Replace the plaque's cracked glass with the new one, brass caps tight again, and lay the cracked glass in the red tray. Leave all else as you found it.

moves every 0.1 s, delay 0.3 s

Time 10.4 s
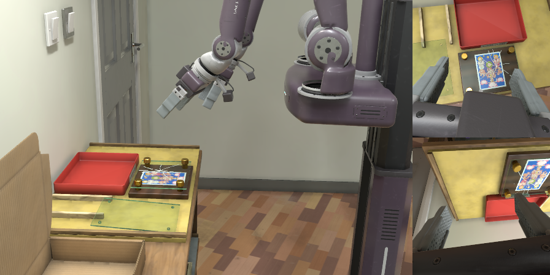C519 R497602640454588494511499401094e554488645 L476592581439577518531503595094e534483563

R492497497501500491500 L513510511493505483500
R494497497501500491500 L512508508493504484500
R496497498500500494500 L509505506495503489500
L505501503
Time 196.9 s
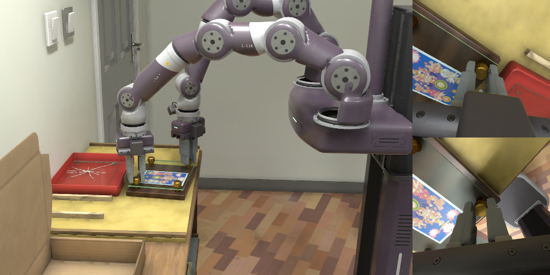C519 R487640611500600500570500571019e521523619 L453640576500600500404500473020e507542561

R501499500500556500500 L501499500500556500500
R501499500501555500500 L501499500500556500500
R501499500501556500500 L501499500500556500500
R502499500501556500500 L501499500500556499500
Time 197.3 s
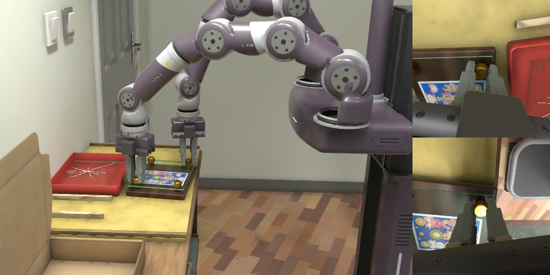C519 R487640611500600500600500504019e521523619 L453640576500600500411500546020e507542561

R502499500501556500500 L501499500500556499500
R501499500501556501500 L501499500501556499500
R501499500501556501500 L501499500501556500500
R501499500500556500500 L501499500501556500500
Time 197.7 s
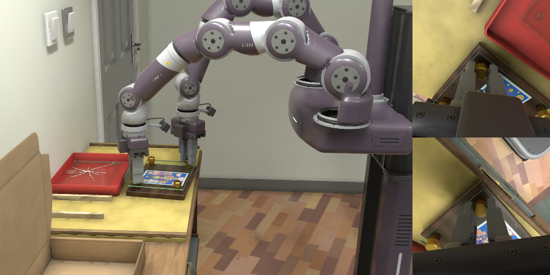C519 R487640611501600500577499436019e521523619 L453640576500600500465500594020e507542561

R501499500500556500500 L501499500500556500500
R501499500501556500500 L501499500500555500500
R501499500501556500500 L501499500501556500500
R501499500501556500500 L501499501501557499500
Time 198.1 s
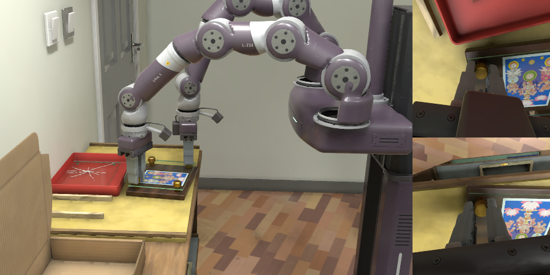C519 R487640611500600500504500400019e521523619 L453640576500600500546500589020e507542561

R501499500501556500500 L501499501500556499500
R500499500501556500500 L501499501500556499500
R500499499501556500500 L502499500501556499500
R500499499501556500500 L502499500501556499500
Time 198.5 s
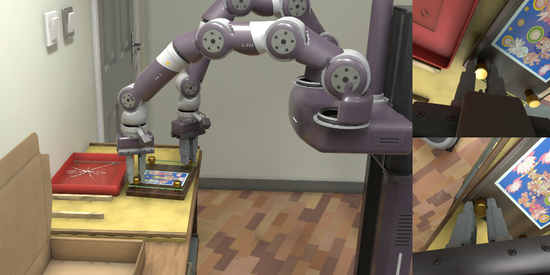C519 R487640611500600500422500437019e521523619 L453640576500600500599500515020e507542561

R500499499500556501500 L502499500501556499500
R500499499500556501500 L502499500500556499500
R500499499501556501500 L502499500500556500500
R499499500501556501500 L502499500500556500500
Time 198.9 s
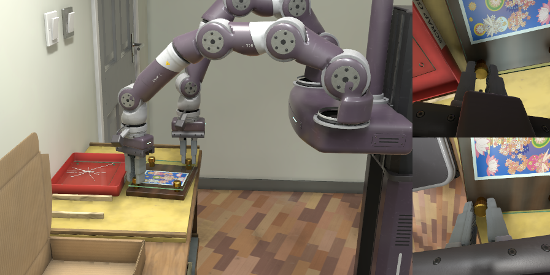C519 R487641611500600500401500516019e521523619 L453640576500600500578500437020e507542561

R499499500500544501500 L502499500500544499500
R499499500500521501500 L502499500500521499500
hold
hold
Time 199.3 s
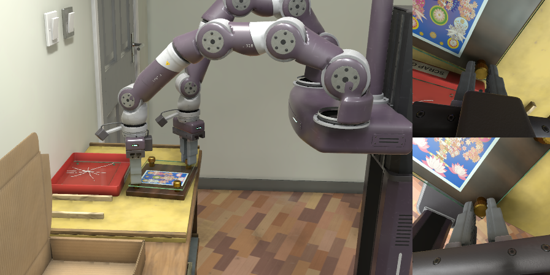C519 R487641611501600500444500583019e521523619 L453640576500600500508500400020e507542561

R499499499500500501512 L502499500500500500511
hold
R500499500
hold
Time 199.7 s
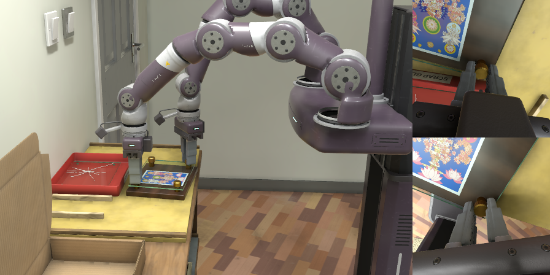C519 R487641611501600500453500588019e521523619 L453640576500600500497500400021e507542561

R501499500500496500500 L501499500500495500500
R501499500500477500500 L501499500500476500500
R501499500500456500500 L501499500500456500500
R501500500500445500500 L501499499500446500500
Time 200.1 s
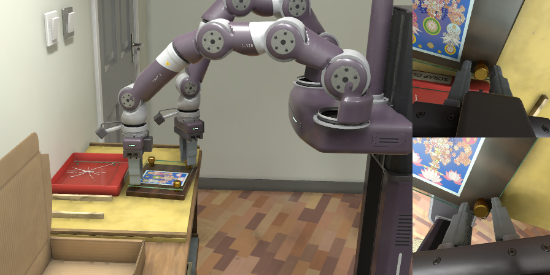C519 R487641611500600500453500588031e521523619 L453640576500600500497500400031e507542561

R501499500500444500500 L501499499500445500500
R501499500499444500500 L501499500499444501500
R501499500499444500500 L502499500499444501500
R501499500500444500500 L502499500500443500500
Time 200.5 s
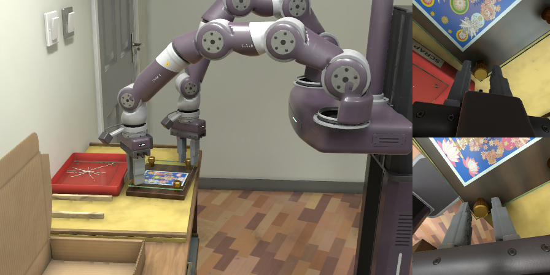C519 R487641611500600500409500542031e521523619 L453640576500600500558500418031e507542561

R501499500500444500500 L501499500500444500500
R501499500499444500500 L501499500499444500500
R501499500499444500500 L501499500499444500500
R501499500500444500500 L501499500500444500500
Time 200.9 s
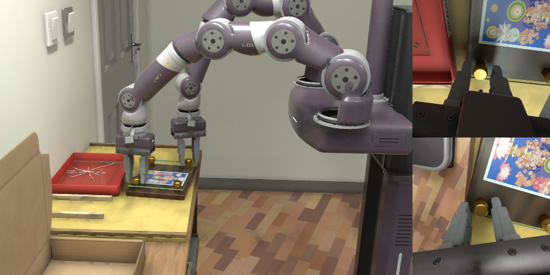C519 R487640611500600500408500461031e521523619 L453640576500600500599500489031e507542561

R501499500500444500500 L501499500500444501500
R501500499500443500500 L501499500500443501500
R501500500500443500500 L501499500500444500500
R501499500500444500500 L501499499500444500500
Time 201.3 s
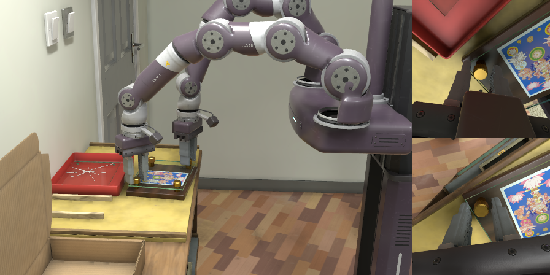C519 R487640611500600500457500410031e521523619 L453640576500600500582500557031e507542561

R501499500500444500500 L501499500499444500500
R501499500500444500500 L501499500499443500500
R501499500500444499500 L501499500500444501500
R501499500500444499500 L501498500500444501500
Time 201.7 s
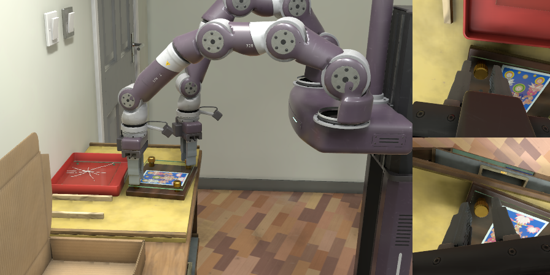C519 R487641611500600500548500412031e521523619 L453640576500600500502500600031e507542561

R501499500499444500500 L501498500500444500500
R501499500499444500500 L501499500500444500500
R501499500500444500500 L501499500499444501500
R501499500500444500500 L501499500499444501500
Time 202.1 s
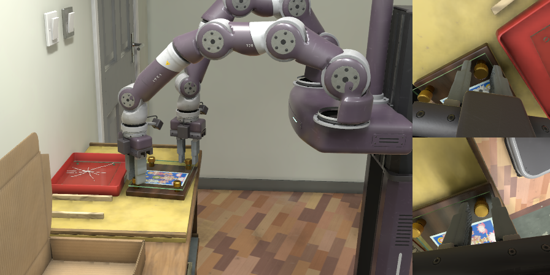C519 R487641611501600500597500477031e521523619 L453640576500600500427500568031e507542561

R501499500499448500500 L501499500500448501500
R501500500499467500500 L501499500500467500500
R501500500500488500500 L501499500500488500500
R501499500
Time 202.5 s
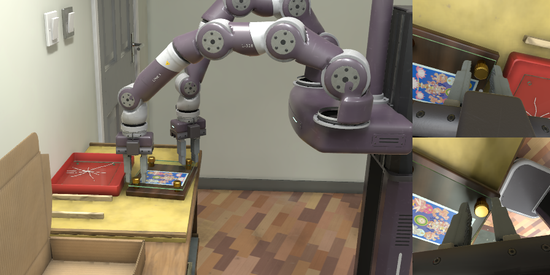C519 R487640611500600500583499556031e521523619 L453640576500600500400500492031e507542561

R501499500500500501469 L501499499500501500469
R501499500
hold
hold
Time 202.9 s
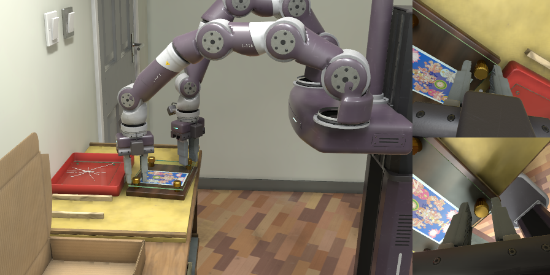C519 R487641611500600500570500572031e521523619 L453640576500600500404500472030e507542561

R501499500500504500500 L502499500500504500500
R501499500500524500500 L502499500500523500500
R501499500500545500500 L502499500500544500500
R501499500500554500500 L501499500501554500500
R501499500501555500500 L501499500501555500500
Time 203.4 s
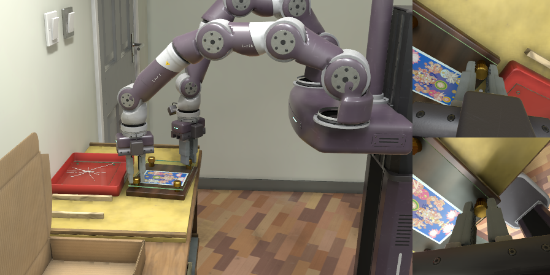C519 R487641611500600500571500570020e521523619 L453640576500600500403500475019e507542561

R500499500501556500500 L501499500500556500500
R500499500500556500500 L501499500500556500500
R500499500500556500500 L501499500500556499500
R500499500500556500500 L501499500500556499500
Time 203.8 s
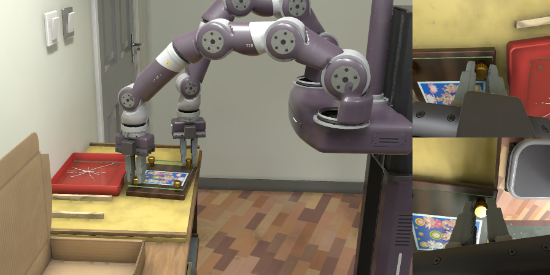C519 R487641611500600500600500504020e521523619 L453640576500600500411500546019e507542561

R500499499501556500500 L501499500500556499500
R501499499501556500500 L502499500501556499500
R501499499500556501500 L502499500501556499500
R500499500500556501500 L502499500501556500500
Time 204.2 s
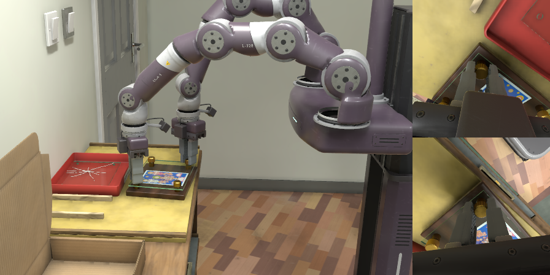C519 R487641611500600500570500429020e521523619 L453640576500600500475500597019e507542561

R500499500500556500500 L502499500501556500500
R500499500501557500500 L502499500500557499500
R501499500501556500500 L502499500500556499500
R501499500501556501500 L502499500500556499500
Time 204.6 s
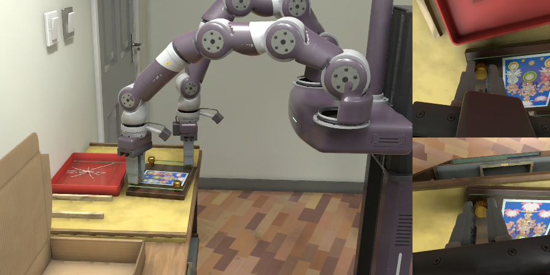C519 R487641611500600500495500400020e521523619 L453640576500600500554500584019e507542561

R501499500501556501500 L502499500501556499500
R501499500501556500500 L502499500501556499500
R501499500500556500500 L502499500500556499500
R501499500500556500500 L502499500500556500500
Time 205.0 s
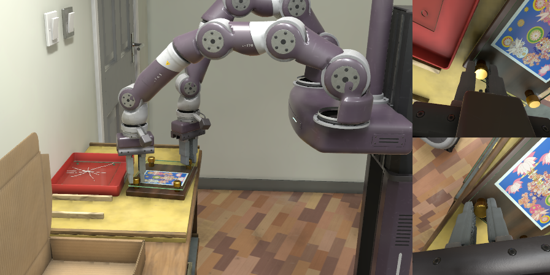C519 R487641611500600500422500437020e521523619 L453640576499600500599501516019e507542561

R501499500501556500500 L502499500500556499500
R501499500501556500500 L502499500500556499500
R501499499500556500500 L501499500500556499500
R501499499500552501500 L501499500501552500500
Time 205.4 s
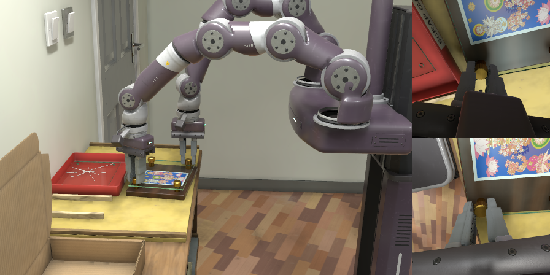C519 R487641611500600500401500516020e521523619 L453640576500600500578500437019e507542561

R501499500500533500500 L501499500501532500500
L501499500500512500500
hold
hold
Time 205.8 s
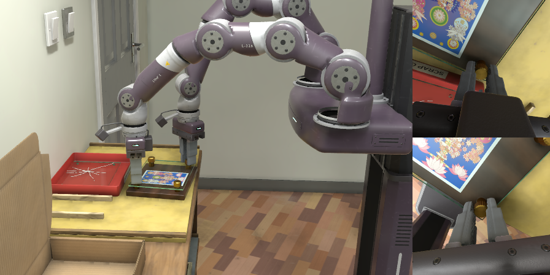C519 R487641611500600500443500582020e521523619 L453640576500600500508500400019e507542561

R501499500500500500511 L501499500500500500511
hold
hold
hold
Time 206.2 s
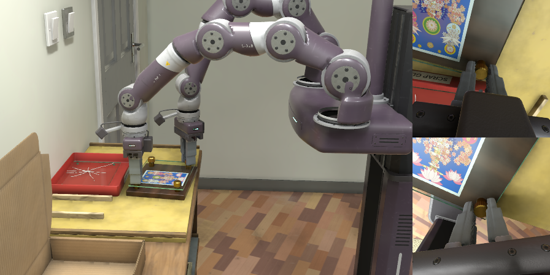C519 R487641611500600500453500588020e521523619 L453640576500600500497500400019e507542561

hold
hold
hold
hold
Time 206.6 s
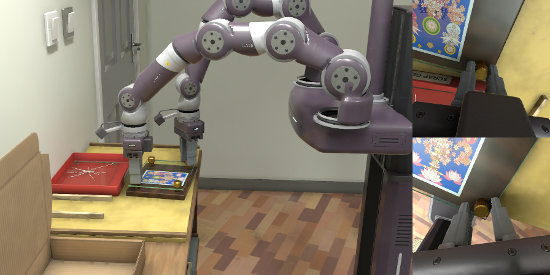C519 R487641611500600500453500588031e521523619 L453640576500600500497500400019e507542561

R501499499500496500500 L501499500500496500500
R501499499500478500500 L501499500500478500500
R501499500500458500500 L501499500500458500500
R501499500500449500500 L501499500500449501500
R501499500500446500500 L501499500500446501500
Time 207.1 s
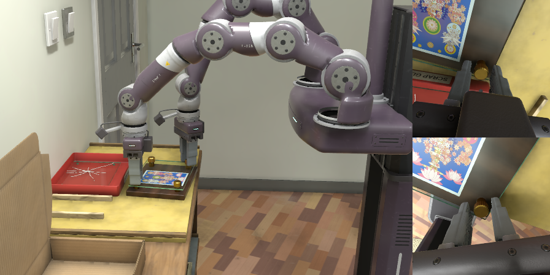C519 R487641611500600500452500588031e521523619 L453641576500600500498500400030e507542561

R501499500499446500500 L502499500500447500500
R501499500499446500500 L502499499499446500500
R501499500499447500500 L501499500499446500500
R501499500500447500500 L501499500500447500500
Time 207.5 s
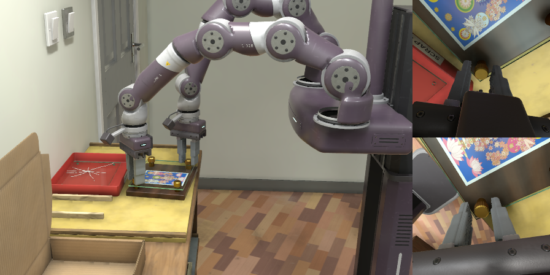C519 R487641611500600500407500536031e521523619 L453641576500600500563501423030e507542561

R501499500500446500500 L501499500500446500500
R501499500499446500500 L501499500499446500500
R500499500499447500500 L501499500499447500500
R500499500500447500500 L501499500500447501500
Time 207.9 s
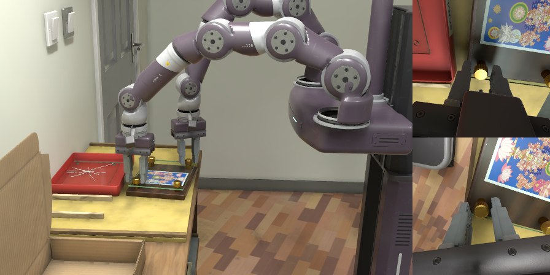C519 R487641611500600500405500467031e521523619 L453641576500600500598500482030e507542561

R501499500500447500500 L501499500500447501500
R502499500500447500500 L501499499500447500500
R501500500500446500500 L501499500500446500500
R501500500500446500500 L501499500499446500500
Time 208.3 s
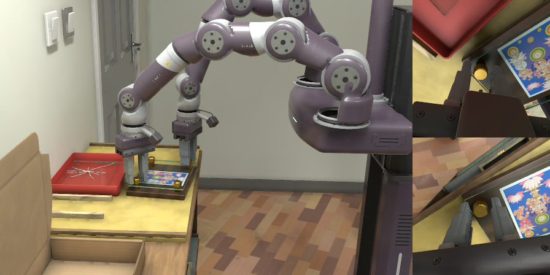C519 R487641611500600500467500406031e521523619 L453641576500600500576500566030e507542561

R501499500500446500500 L501499500499446500500
R501499500500447500500 L501499500500447501500
R501499500499447500500 L501499500500447501500
R501499500499447500500 L501499500500447500500
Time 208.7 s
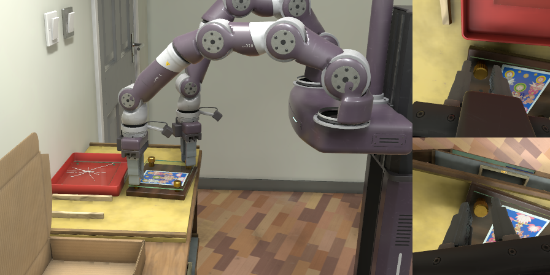C519 R487641611500600500545500411031e521523619 L453641576500600500505500600030e507542561

R501499500500447500500 L501499500500447500500
R501499500500447500500 L501499500499447501500
R501499500500447500500 L501499500499447501500
R501499500500446500500 L501499500500446501500
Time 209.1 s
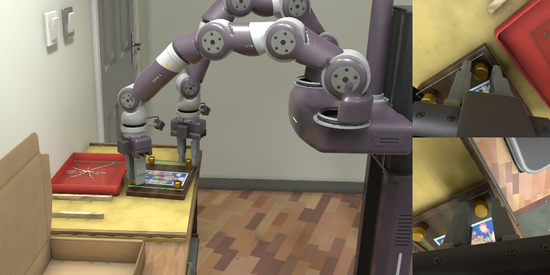C519 R487641611500600499595500469031e521523620 L453641576500600500433500574030e507542561

R501499500500446500500 L501499500500446500500
R501499500500447500500 L501499499500447500500
R501499500499447500500 L501499500500447501500
R501499500499450500500 L501498500499450501500
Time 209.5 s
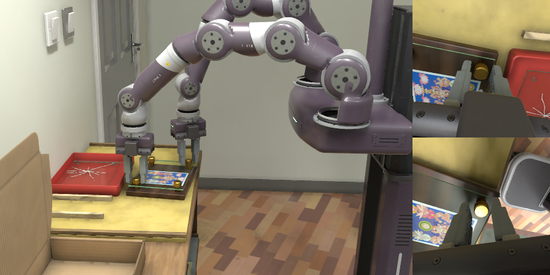C519 R487641611500600500588500547031e521523619 L453641576500600500400500503030e507542561

R501499500500468500500 L502499500499468500500
hold
L501499500
R501500500500500500469 L501499500500500500469
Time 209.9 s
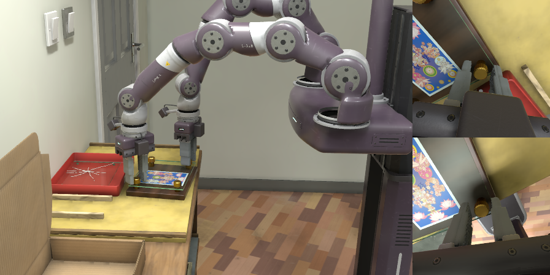C519 R487641611500600500530500595031e521523619 L453640576500600500426500432030e507542561

L501499500
hold
R500499500
R500499500500504501500 L501499500500504500500
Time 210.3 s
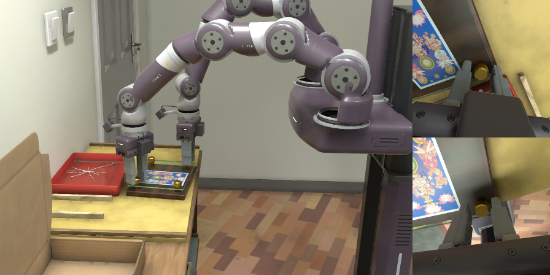C519 R487641611500600500520499598029e521523619 L453641576501600500434500425026e507542561

R500499500500523501500 L501499500501523500500
R500499500500543500500 L501499500501543500500
R500499500500553500500 L501499500501553500500
R500499500500555501500 L501499500501555500500
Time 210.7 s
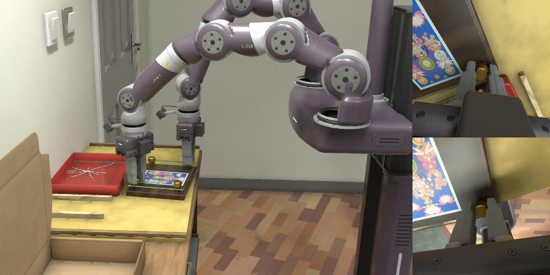C519 R487641611500600501526499596020e521523619 L453641576501600500429500429019e507543561

R500499500501555501500 L501499500501555499500
R500499499501555500500 L501499500500555499500
R500499499500555500500 L501499500500554499500
R500499499500555500500 L502499500500555499500
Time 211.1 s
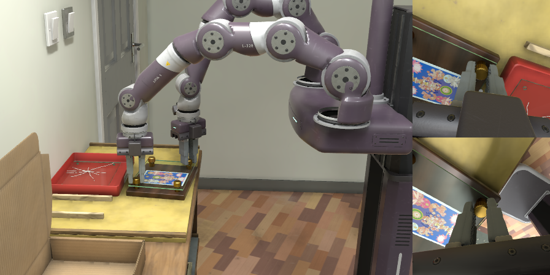C519 R487641611500600500581500559020e521523619 L453641576500600500401500489019e507542561

R500499500501555500500 L502499500500555499500
R500499500501555500500 L502499500500555499500
R500499499500555500500 L502499500500555499500
R500499499500555501500 L502499500500555499500
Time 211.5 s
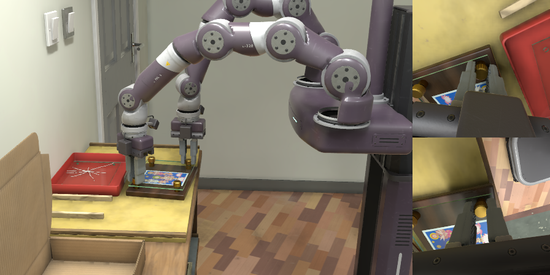C519 R487641611500600500598500481020e521523619 L453641576500600500424500565019e507542561

R500499499500556501500 L502499500500556499500
R500499499501555501500 L502499500500555499500
R500499500501554501500 L502499500500554499500
R500499500500554501500 L502499500500554499500
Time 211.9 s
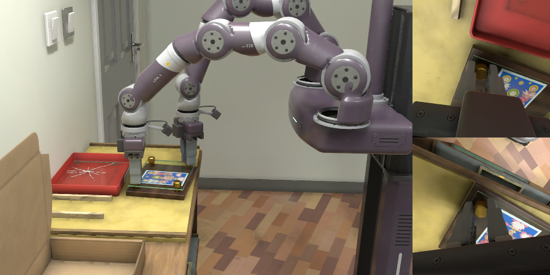C519 R487641611500600500544500410020e521523619 L453641576499600500506500600019e507542561

R500499500500555501500 L502499500501555499500
R500499500501555500500 L502499500501555499500
R500499500501555500500 L502499500500555499500
R501499499501555501500 L502499499500555499500
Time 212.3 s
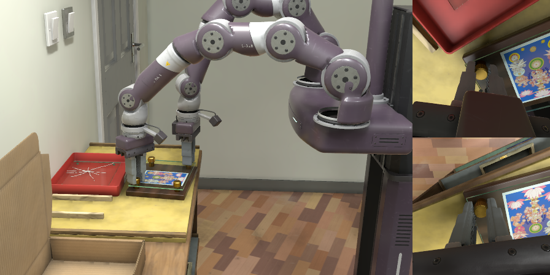C519 R487641611500600500465500406020e521523619 L453641576499600500577501564019e507542561

R501499499501555501500 L502499500501554499500
R501499500500555500500 L502499500501555499500
R501499500500555500500 L502499500500555500500
R501499500501555500500 L502499500500556500500
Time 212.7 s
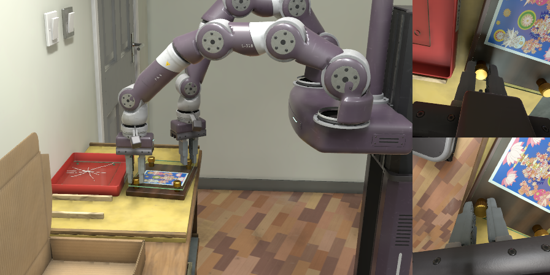C519 R487641611500600500407500462020e521523619 L453641576500600500599500487019e507542561

R501499500501555501500 L502499500500556499500
R500499500500552501500 L501499499500552499500
R500499500500534500500 L500499499501533500500
R500499500
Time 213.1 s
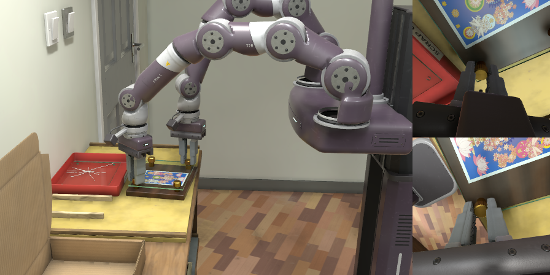C519 R487641611500600500405500532020e521523619 L453641576500600500567500426021e507542561

hold
L501499500500501500500
hold
R500499500500502501500 L501499500500503500500
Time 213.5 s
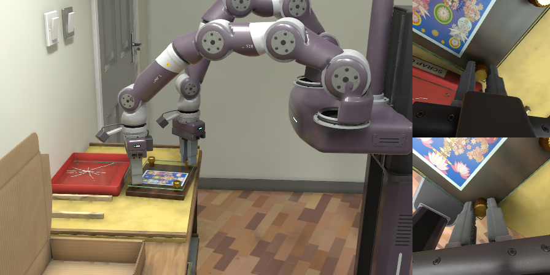C519 R487641611500600500431500573020e521523619 L453641576500600501524501403019e507542561

R500499500500512501500 L501499500500512500500
R500499500500521500500 L501499500500520500500
R500499500500515500500 L501499500500516500500
R500499500501506500500
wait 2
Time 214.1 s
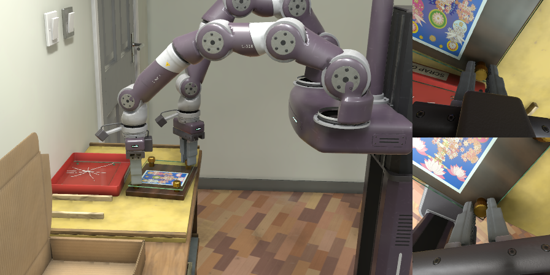C519 R487641611500600500444500583020e521523619 L453641576501600500509500400020e507543561

R501499500500500501511
hold
hold
hold
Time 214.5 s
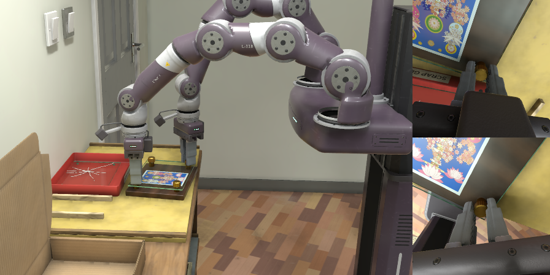C519 R487641611501600500448500586020e521523619 L453641576501600500503500400020e507543561

R501499500500496500500
R501499500500477500500
R501499501500457500500
R501499500499447500500
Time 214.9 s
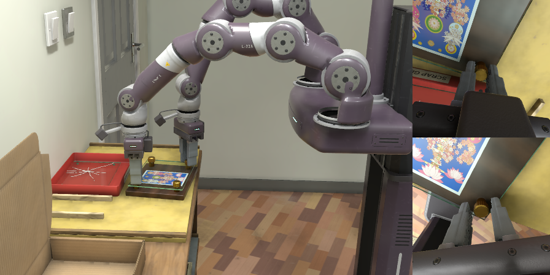C519 R487641611500600500448500585031e521523619 L453641576501600500503500400020e507542561

R501499500499445500500
R501500500500444500500
R501500500500444500500
R501499500500444500500
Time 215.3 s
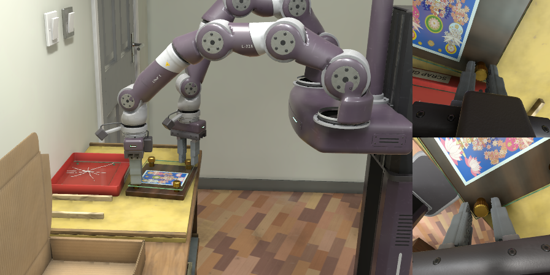C519 R487641611500600500408500538031e521523619 L453641576501600500503500400020e507542561

R501499500500448500500
R501499500500468500500
R500499500500489499500
R500499500500498500500
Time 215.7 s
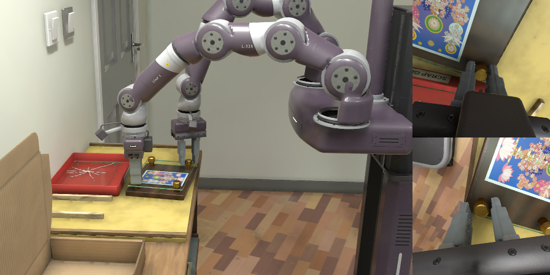C519 R487641611499600500410500457031e521523619 L453641576501600500503500400020e507542561

R501499500500500500469
hold
hold
hold
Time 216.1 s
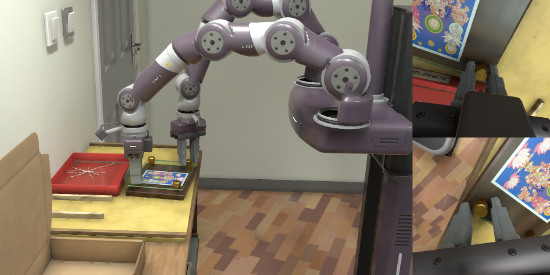C519 R487641611500600500419500441031e521523619 L453641576501600500503500400020e507542561

R501499500500504500500
R501499500500520500500
R501499500500538500500
R501499500500548500500
R501500500500549501500
